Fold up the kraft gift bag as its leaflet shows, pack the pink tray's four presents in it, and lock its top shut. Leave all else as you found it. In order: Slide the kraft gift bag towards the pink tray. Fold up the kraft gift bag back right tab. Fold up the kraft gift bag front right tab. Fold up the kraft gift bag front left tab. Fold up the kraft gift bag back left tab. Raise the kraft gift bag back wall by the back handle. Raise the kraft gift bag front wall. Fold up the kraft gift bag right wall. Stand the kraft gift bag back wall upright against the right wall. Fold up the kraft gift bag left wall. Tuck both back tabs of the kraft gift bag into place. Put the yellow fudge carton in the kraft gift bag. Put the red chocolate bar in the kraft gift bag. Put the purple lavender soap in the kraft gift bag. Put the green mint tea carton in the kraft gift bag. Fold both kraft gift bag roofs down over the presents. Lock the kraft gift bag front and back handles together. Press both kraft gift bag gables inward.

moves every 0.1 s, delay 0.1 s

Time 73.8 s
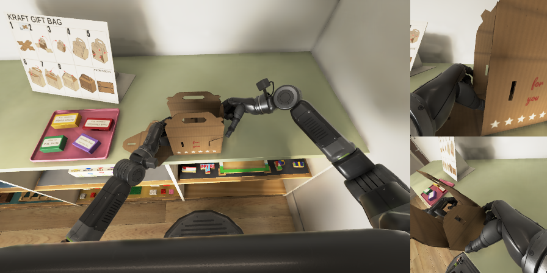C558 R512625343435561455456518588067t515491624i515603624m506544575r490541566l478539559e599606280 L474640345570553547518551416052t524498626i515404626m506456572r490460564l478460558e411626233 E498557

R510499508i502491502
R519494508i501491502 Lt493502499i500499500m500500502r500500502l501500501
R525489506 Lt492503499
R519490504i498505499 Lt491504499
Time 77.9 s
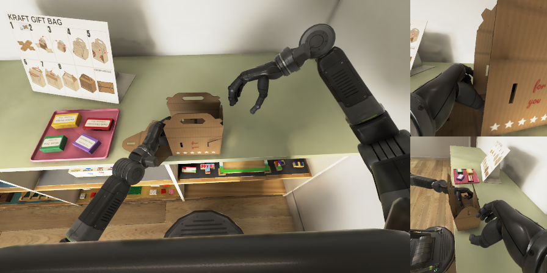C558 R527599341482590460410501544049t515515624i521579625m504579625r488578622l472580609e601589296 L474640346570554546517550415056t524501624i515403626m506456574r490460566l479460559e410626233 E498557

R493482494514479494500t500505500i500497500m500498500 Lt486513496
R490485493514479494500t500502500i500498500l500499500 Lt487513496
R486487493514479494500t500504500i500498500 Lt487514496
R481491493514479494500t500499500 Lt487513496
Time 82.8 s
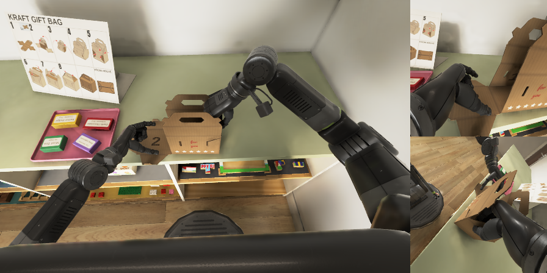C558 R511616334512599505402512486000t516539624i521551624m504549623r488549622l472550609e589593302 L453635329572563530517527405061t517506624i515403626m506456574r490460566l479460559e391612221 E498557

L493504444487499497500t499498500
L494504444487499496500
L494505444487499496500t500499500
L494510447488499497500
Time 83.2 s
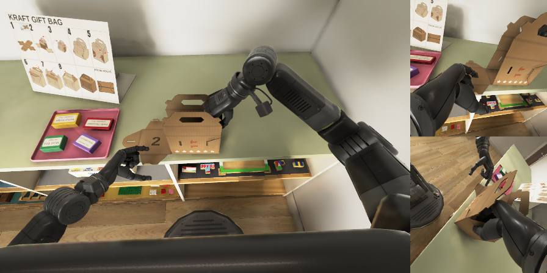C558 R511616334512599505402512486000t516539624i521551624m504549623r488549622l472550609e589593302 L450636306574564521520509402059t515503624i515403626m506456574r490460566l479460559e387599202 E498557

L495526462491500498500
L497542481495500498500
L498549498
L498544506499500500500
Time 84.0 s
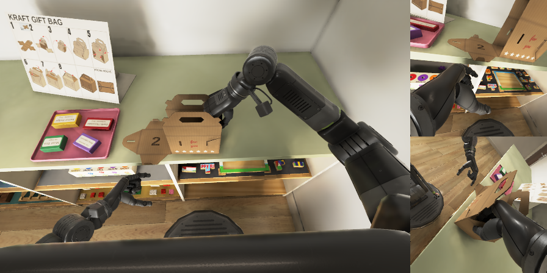C558 R511616334512599505402512486000t516539624i521551624m504549623r488549622l472550609e589593302 L449657297575564515520500402058t515503624i515403626m506456574r490460566l479460559e383595204 E498557

L498500514500501500500
L495498525500502500500
L494489524
L496479514499501500500
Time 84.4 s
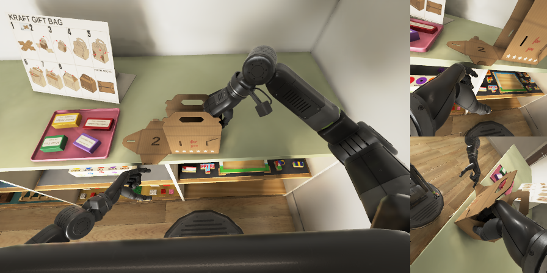C558 R511616334512599505402512486000t516539624i521551624m504549623r488549622l472550609e589593302 L447656303576564514518500402058t515503624i515403626m506456574r490460566l479460559e380596210 E498557

L499472506
L501467507
L505469510501501500500i501496499
L509469517501503500500i501495499
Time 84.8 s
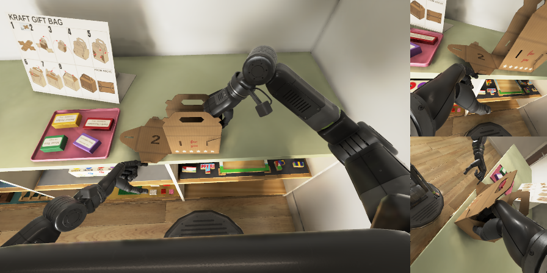C558 R511616334512599505402513486000t516539624i521551624m504549623r488549622l472550609e589593302 L447646305576564513518499402056t515503624i515407626m506456574r490460566l479460559e380595209 E498557

L511470524500507500500i501495499
L512473528500510500500
L514479533500509500500i500498500
L515485536500507499500
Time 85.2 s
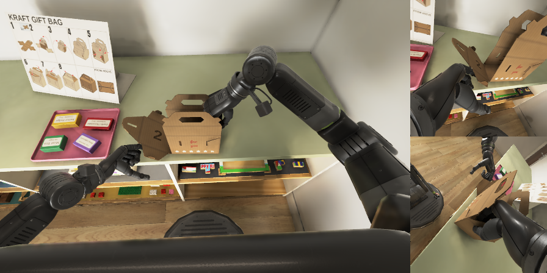C558 R511616334512599505402512486000t516539624i521551624m504549623r488549622l472550609e589593302 L453634315577564505507500400059t515503624i515401625m506456574r490460566l479460559e377597223 E498557

L515490539500506498500
L515494538500505497500
L516495530500501498500
L518495518499497499500
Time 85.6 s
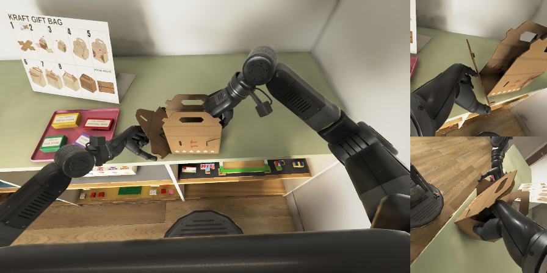C558 R511616334512599505402512486000t516539624i521551624m504549623r488549622l472550609e589593302 L459631329579562500500500400059t515503624i515401625m506456574r490460566l479460559e380604238 E498557

L517496507499491500500i500501500
L514497501499486500500t501500500i500502500
L512499500499484500500
L511499501500484500500
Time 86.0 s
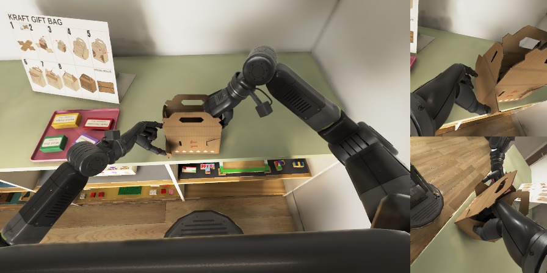C558 R511616334512599505402512486000t516539624i521551624m504549623r488549622l472550609e589593302 L465629330578562510514498401059t514503624i515403625m506456574r490460566l479460559e388612237 E498557

L511500504500484500500t502500500
L511500505501485500500t503499500
L510500508501487500500
L508500509501489500500t505499501
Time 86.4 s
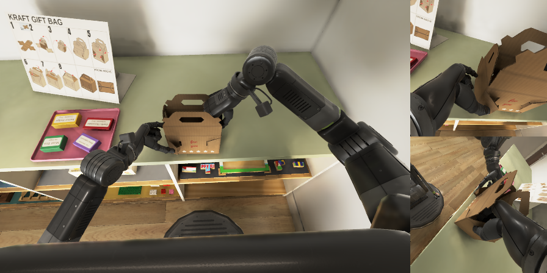C558 R511616334512599505402513486000t516539624i521551624m504549623r488549622l472550609e589593302 L469629333574561528536499407059t513504624i515403625m506456574r490460566l479460559e408624229 E498557

L505501509500493500500
L502501507
Lt503497501
hold
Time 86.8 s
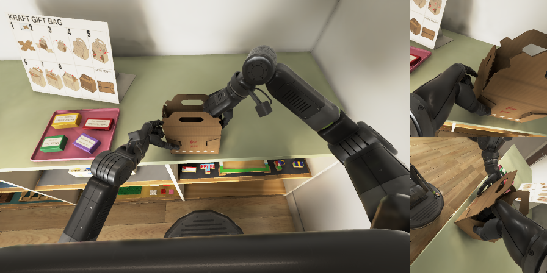C558 R511616334512599505402512486000t516539624i521551624m504549623r488549622l472550609e589593302 L470629335572561532541499409062t515507624i515403625m506456574r490460566l479460559e414627230 E498557

Lt504494501
hold
Lt503493501
L490501500t503499501i500495499
L473500495t503500501i500495500
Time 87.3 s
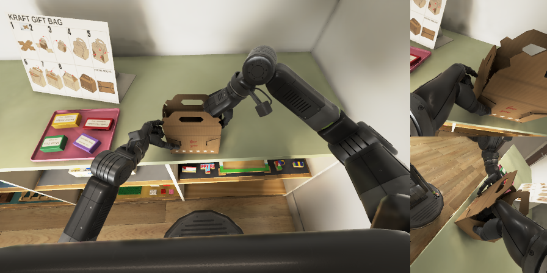C558 R511616334512599505402512486000t516539624i521551625m504549623r488549622l472550609e589593302 L470629335572561532541499409061t515505624i515403625m506456574r490460566l479460559e414627230 E498557

L466499498498504501500t502501501
L475498508495510501500t499502500
L488497518492514502500t498502499
L498496521491516502500t498502499
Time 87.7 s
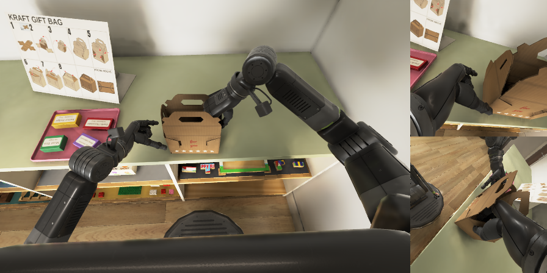C558 R511616334512599505402512486000t516539624i521551625m504549623r488549622l472550609e589593302 L459628335574563523533496406065t517507625i515398625m506456574r490460566l479460559e400620231 E498557

L505495520491516503500
L508496519491516503500t499501500
L509496519491516502500
L508497519492516501500
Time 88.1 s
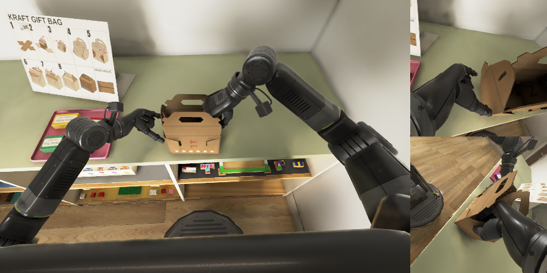C558 R511616334512599505402512486000t516539624i521551625m504549623r488549622l472550609e589593302 L462627342574568495509483402067t515509624i515398625m506456574r490460566l479460559e391612255 E498557

L509498517495517500500
L509500513498517498500
L509501508499518497500
L508501504500518496500
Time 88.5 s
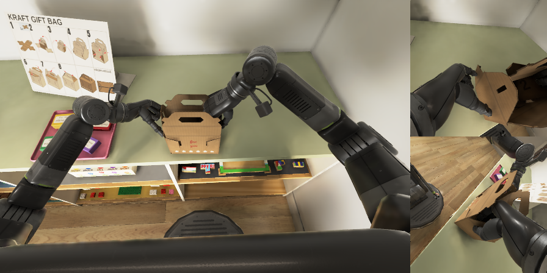C558 R510616334512599505402512486000t516539624i521551625m504549623r488549622l472550609e589593302 L465626346571566477489479403066t515508624i515398625m506456574r490460566l479460559e392610265 E498557

L509501500500517496500
L509501496500515496500
L509501494500513497500
L507501492500510498500i503500501
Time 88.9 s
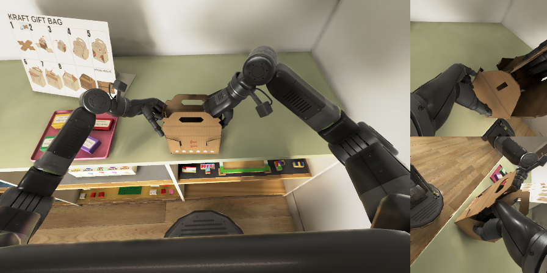C558 R511616334512599505402512486000t516539624i521551625m504549623r488549622l472550609e589593302 L468626344567562460464480409067t515508624i513396624m506456574r490460566l479460559e396609272 E498557

L504501493500506499500i503502501
hold
Li502503501
hold
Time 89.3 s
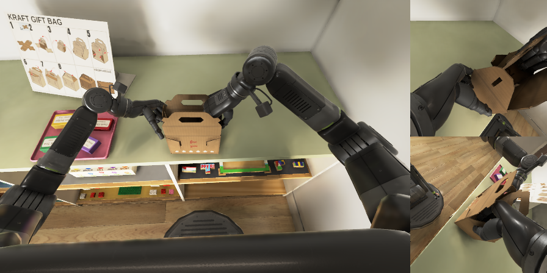C558 R511616334512599505402512486000t516539624i521551625m504549623r488549622l472550609e589593302 L469626342566562457459481411067t515508624i515397625m506456574r490460566l479460559e396609272 E498557

L501500500i501503501
hold
hold
L501501498
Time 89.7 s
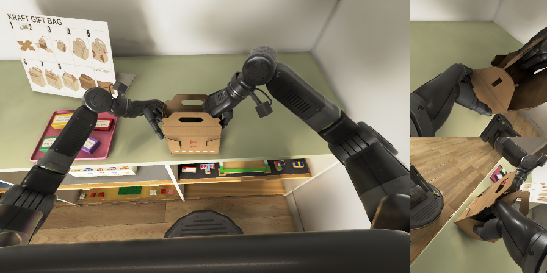C558 R510616334512599505402512486000t516539624i521551625m504549623r488549622l472550609e589593301 L469626343566562457459481411066t515508624i516398625m506456574r490460566l479460559e396609272 E498557

L501501496500501500500i500501500
hold
hold
hold
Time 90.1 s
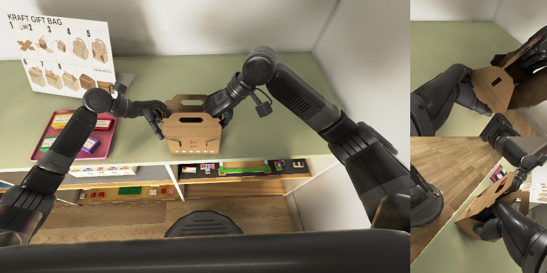C558 R511616334512599505402513486000t516539624i521551624m504549623r488549622l472550609e589593302 L469626342566562456459481411066t515508624i515399625m506456574r490460566l479460559e396609272 E498557

L500500496
L500500495499500500500
hold
L501501497i501500500
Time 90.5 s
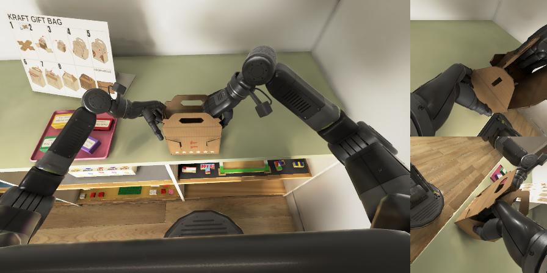C558 R511616334512599505402513485000t516539624i521551624m504549623r488549622l472550609e589593302 L468626341566561456459480411066t515508624i515399625m506456574r490460566l479460559e395609271 E498557

L501501498500500500500
hold
hold
L491498503
L480494507
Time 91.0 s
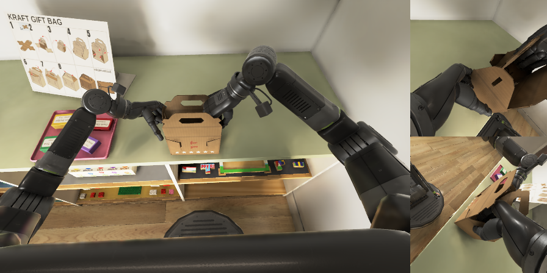C558 R510616334512599505402513485000t516539624i521551624m504549623r488549622l472550609e589593302 L468626341566561456459480411066t515508624i515398625m506456574r490460566l479460559e395609271 E498557

R500510501 L467487510501498500500
R499508502 L462482510503496499500
R500505502 L464482515506492496500
R501503503 L472485520508488494500i499496499
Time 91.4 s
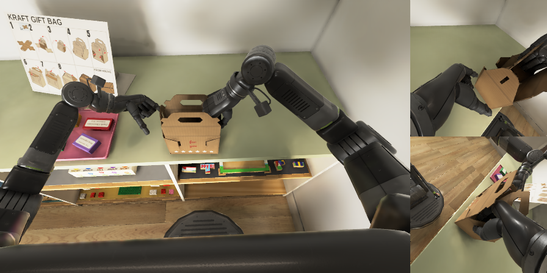C558 R510616334512599505402513486000t516539624i521552625m504550623r488549622l472550609e589593302 L456621345568562460462483409064t515508624i516402626m506456574r490460566l479460559e391606270 E498557

R498502507 L481488523510486493500
R494503512 L487491522509486494500
R492503514 L493494514506491496500
R493503514 L497498506503496498500
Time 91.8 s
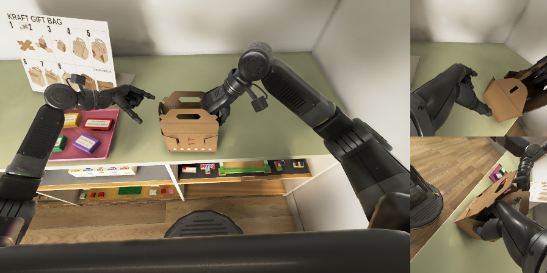C558 R508616337513599504402513486000t516540624i521552625m504550623r488549622l472550609e587592303 L449616354579559481478498402066t515508624i515398625m506456574r490460566l479460559e389606266 E498557

R493503514498500499500
R493504514
R492504514
R493504514
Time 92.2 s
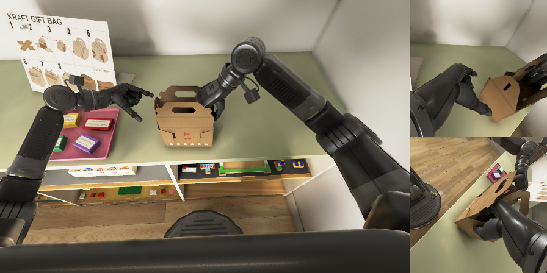C558 R505616342512599503402513485000t516540624i521552625m504550623r488549622l472550609e582591306 L448616355580558483480500402066t515508624i515398625m506456574r490460566l479460559e390607265 E498557

R496503509
hold
hold
hold
L501499500
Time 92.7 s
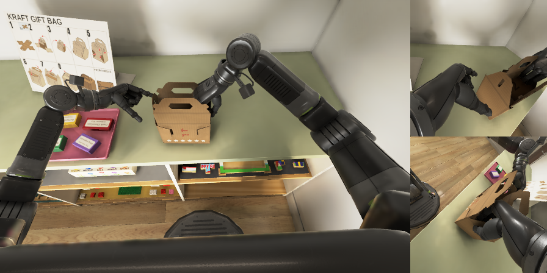C558 R503616345512599503402513485000t516540624i521552625m504550623r488549622l472550609e579590308 L448616355580558483480500402066t515508624i515398625m506456574r490460566l479460559e390607265 E498557

hold
L502498499
hold
hold
hold
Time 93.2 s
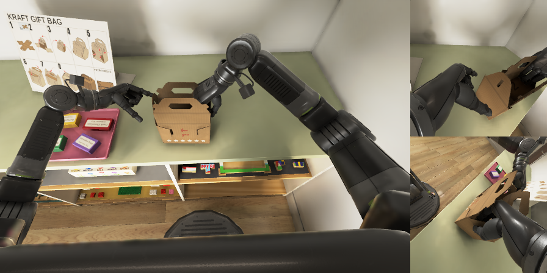C558 R503616345512599504402513485000t516540624i521552625m504550623r488549622l472550609e579590308 L449616355580558483480500402066t515508624i515398625m506456574r490460566l479460559e390607265 E498557

Lt500501500i500498499m500500501
Lt500508497i501490496m499496513r500500504l500501502
Lt500517491i503482491m498475533r498490529l500500516
Lt501523486i505476486m497436538r496457547l497481540
Lt499520486i505479486m499422521r495425537l492439539
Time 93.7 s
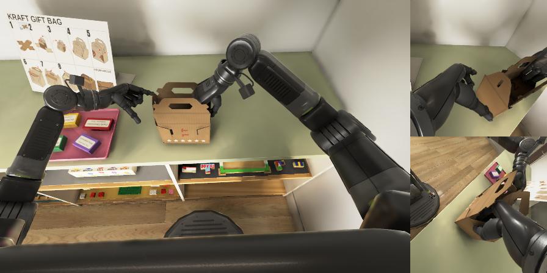C558 R503616345512599504402513485000t516540624i521552625m504550623r488549622l472550609e579590308 L449616355580558483480500402089t515520619i517389622m505444599r489458584l479462569e390607265 E498557

Rt502525488i499485493m501495497r499500500 Lt497512490i503487489m500442502r497426512l488418509
Li502493493m500473493r502454494l493437487
Lm500489495l498470480
Lt501501499m500494497r502489494l501490490
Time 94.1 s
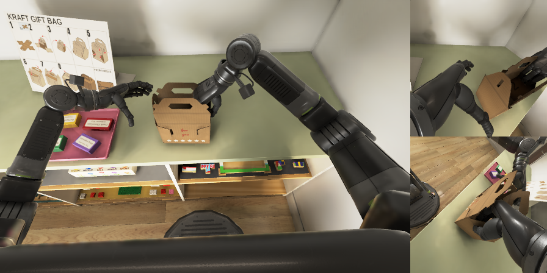C558 R503616345512599504402513485000t516540624i521552625m504550623r487549622l472550609e579590308 L449616355580558483480500402096t513536607i521371608m504373610r487377609l469380588e390607265 E498557

L508505499500501500500t502500499r500492496
L521515499500502500500l500498498
L530522498500503500500t501500500
L530522498
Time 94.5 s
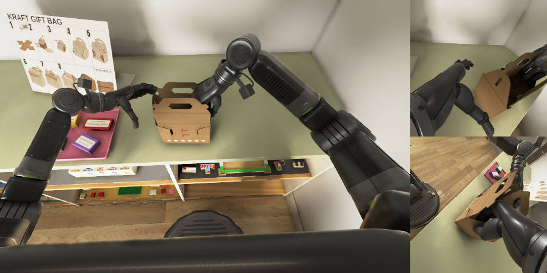C558 R503616345512599504402513485000t516540624i521552625m504550623r487549622l472550609e579590308 L455621354579558481477500403096t515536606i521370607m504370608r488369605l469375583e393610265 E498557

L525517497500501500500
L521514496
L518512496
L518513496
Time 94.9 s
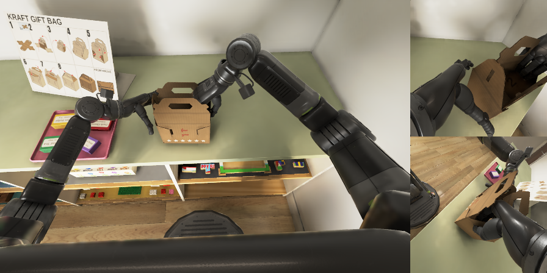C558 R503616345512599504402513485000t516540624i521552625m504550623r487549622l472550609e579590308 L464627353579558480476500403096t515536606i521370607m504370608r488369605l469375583e398613265 E498557

L515510497
L508505499
hold
hold
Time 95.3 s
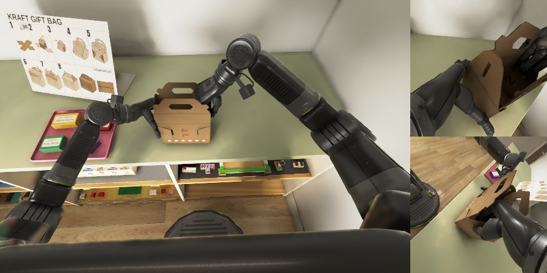C558 R503616345512599504402513485000t516540624i521552625m504550623r487549622l472550609e579590308 L468630352579558480476499403096t515536606i521370607m504370608r488369605l469375583e400615265 E498557

Rm500495498r501499499l502500500 L500499502t500497503i500503503m500503503r500503503l501503503
L499498503500500500500t500492507i500509507m500509507r500509507l502507508
L498498502t500488510i500513510m500512510r500512510l502509510
L498497500t501491508i500513510m500512509r500512509l502508508
L497497498t502501499i500498498m500512508r500512508l501510509
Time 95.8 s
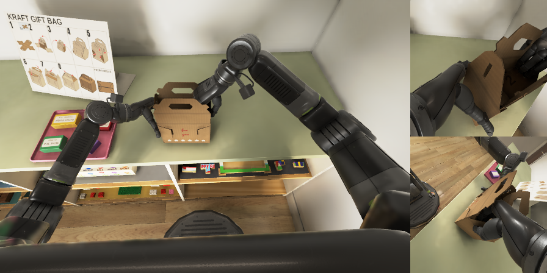C558 R503616345512599504402513485000t516540624i521552625m504550624r488548622l472550610e579590308 L467630352579558480476499403096t514534609i522377613m504377615r488377611l471381590e399614265 E498557

L498497498t501497501i499501500m500500499r500504502l500504503
L498497497l500501501
L497497497t500494504i500506504m500499498r500500501l500501501
Rm501495497r499501501l500500499 L496497496t500495503i500506503r500501501
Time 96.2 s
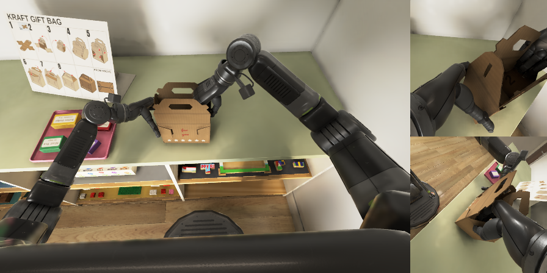C558 R503616345512599504402513485000t516540624i521552625m504550624r488548622l473550610e579590308 L466629351579558480476499403096t515530612i521380615m504382618r488385617l472389598e398614264 E498557

L497498496t500496502
L497498496t500497501i500504502m500502501r500502501l500502501
L498498496t500498502i500504503m500502502r500502501l500502501
Rr500499499l501501501 L499499497t500498502m500502502r500503501l500502501
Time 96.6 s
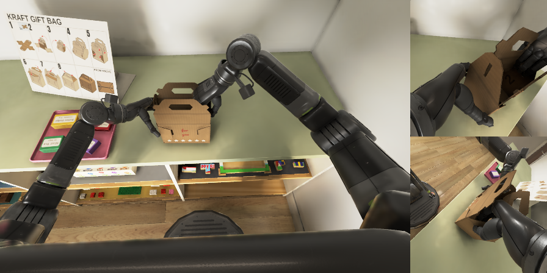C558 R503616345512599504402513485000t516540624i521552625m505550623r487549623l472549609e579590308 L465628350579558480476499403096t515524615i521384617m504384619r488387618l472390599e397614263 E498557

Lt500497501i500505503m500503502r500503502l500502502
R500499499500500500500 L500499499t500496501i500506503m500503502r500503502l500503502
L501499499
Lt500497502i500506503m500503502r500503501l500502502
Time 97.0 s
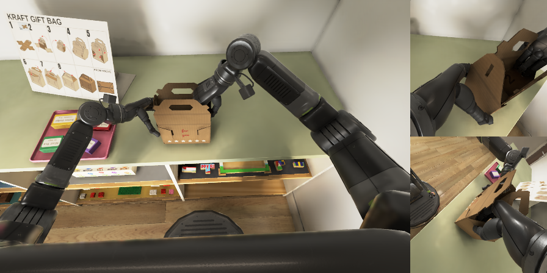C558 R503616345512599505402513484000t516540624i521552625m505550623r487549622l472550610e579590308 L464628350579558480476499403096t515521617i521387620m504388622r488391621l472394601e397614263 E498557

R501500500 Lt500497502l500501501
Lt500496502m500502501r500502501l500501501
hold
Lm500501500
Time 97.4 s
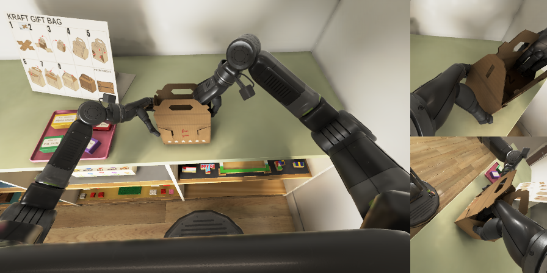C558 R503616345512599505402513484000t516540624i521552625m505550623r487549622l472550610e579590308 L464628350579558480476499403096t515520618i521388621m504390623r488393621l472395602e397614263 E498557

L502499499t501497501
L503497498
L504496497501500499500
hold
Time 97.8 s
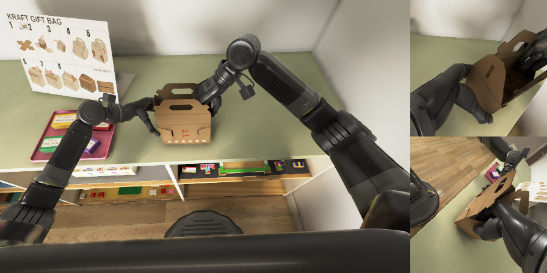C558 R503616345512599505402513484000t516540624i521552625m505550623r487549622l472550610e579590308 L464628350579558480476499403096t514520619i520388621m504391623r488394622l472396602e397613263 E498557

hold
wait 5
Ri498485493m500494496r500500501l502499499
hold
hold
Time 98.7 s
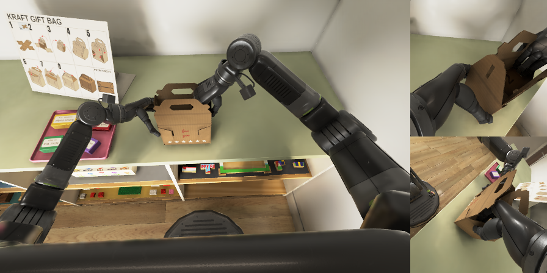C558 R503616345512599505402513484000t516539624i518551624m504550623r487550623l472550609e580590307 L464627350580557480476499403096t514520619i519388621m504391623r488394622l472396602e397614262 E498557

Ri503487494m500494497r500499499l502500500
hold
hold
hold
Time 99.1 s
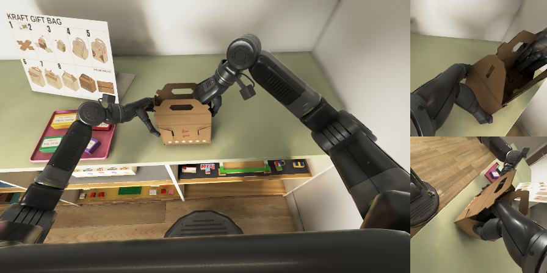C558 R503616345512599505402513484000t516539624i521551625m503550623r488549622l472550609e580590307 L464628350580557480476499403096t514520619i519389621m504391623r488394622l472396602e397614262 E498557

hold
L502497498t499497501i502503501
L501497496t499499500i501501500
Lt500501500i500499500
L501498498501499500500t501502499i500498499m500499499r500499499l500499499
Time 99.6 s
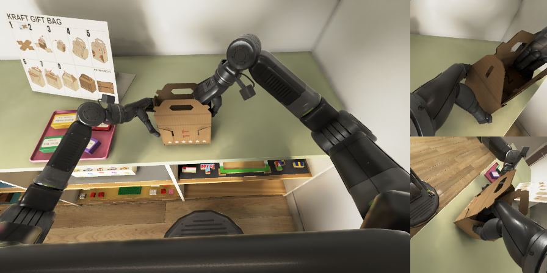C558 R503616345512599505402513484000t517539624i521551625m503550623r488549622l472550609e580590307 L464627349580557480476499403096t513519619i520389621m504391623r488394622l472396602e396614262 E498557

Rt500526488i498486494m501495498l501500500 L502499498501494500500t500503499i500498499m500498499r500498499l500498499
L503501497500490500500t502503498i500498498m500497498r500496498l500497498
L503501496500487500500t504504498i500497497m500496497r500495498l500494496
L502501496500486500500t500507496i501492494m500490493r500489493l500490492
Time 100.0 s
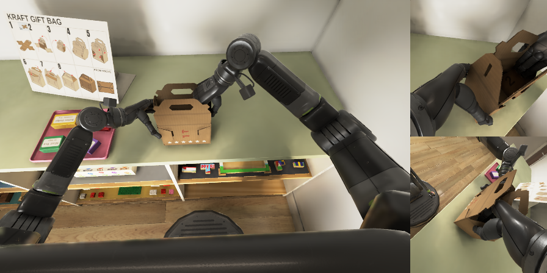C558 R503616345512599505402513484000t515539624i518551625m503550624r487549622l472550609e579590308 L465628349581557489487499401096t515524617i519384618m504387621r488390620l472394601e396615257 E498557

L502501497501487501500t497506497i502492494m500489493
L503501498501489500500t499503498i502493495m500493496r500492494
L502500499500493500500t501500499i502496497r500494496
Rm501494496l501500500 Li501501501l500496497
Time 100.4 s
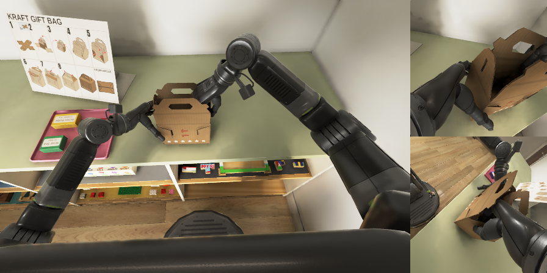C558 R503616345512599505402513484000t515540624i517551625m503550624r487549622l471550609e579590308 L466628348582557502502500400096t514529614i521376612m504377615r488380613l473388597e397617252 E498557

Li500503502
Li499503503l499496496
Li499503502l499495496
L501499499
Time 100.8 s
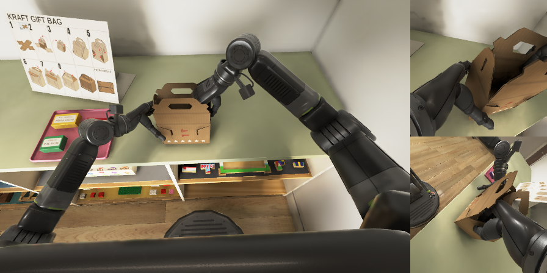C558 R503616345512599505402513484000t515540624i517552625m503550623r487549622l471550609e579590308 L465628348582557502503500400096t515528613i521376613m504377615r488377612l472385594e398617252 E498557

Lt500495503i500501500m500505504r500506504l499505504
Lt500489507m500511508r500511508l500505505
Lt500491506i500503502m500500499r500505503l500501501
Rt500526488i502485493r500501501l501500500 Lt501485506i500510505m500502498
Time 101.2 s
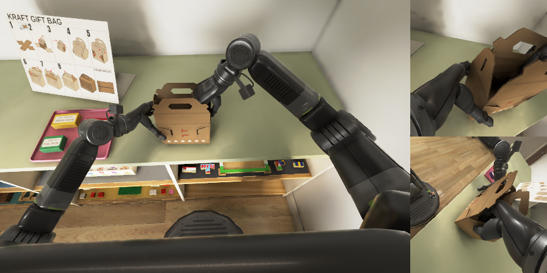C558 R503616345512599505402513485000t515540624i517552625m503550623r487549622l471550609e579590308 L465628348582557502503500400096t514523618i521378613m504382619r488385617l472389597e397617251 E498557

Lt503471507i500518507m500506498
Lt503468506i500519507m500508501
Lt503470505i499521507m500509503r500500501l500501501
Li499520507m500508503r500502501l500502502
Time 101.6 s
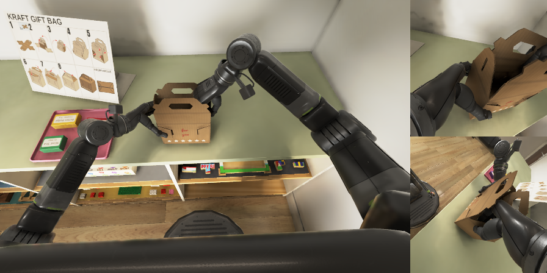C558 R503616345512599505402513485000t515540624i517551625m503550623r487550623l471550609e579590308 L465628348582557502503500400096t514512621i521383615m504385617r488383616l472386595e397617251 E498557

Lt503473504m500508503
Ri503485493r500499499l500501500 Lt503472504i499520507m500508502r500502501
Lt502471504i499520507m500508502
hold
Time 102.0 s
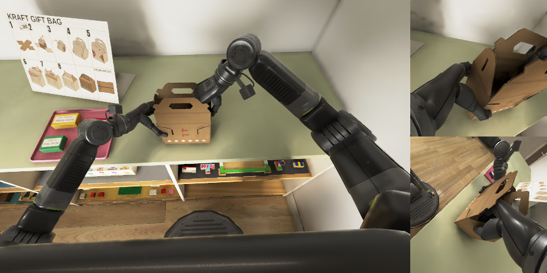C558 R503616345512599505402513485000t514540624i517551624m503550623r488549622l470550609e580590308 L465628348582557502503500400096t515511621i521385616m504387618r488385617l472388597e397617251 E498557

Rm501495497r500501501l502500500
hold
Lt502471504i500521507
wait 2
Ri503484493r500499499l501500500
